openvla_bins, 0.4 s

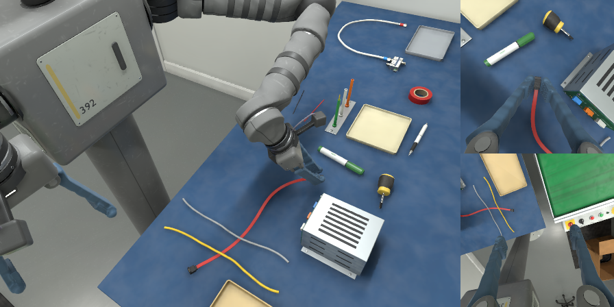R -224 118 461, 10 64 76, -69 60 -41, 124. L 212 53 852, 61 50 61, 3 76 -65, 12. Camera 761, -10 -64 -76

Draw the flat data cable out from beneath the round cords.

128 128 128 128 128 128 255 101 94 74 129 146 140 1
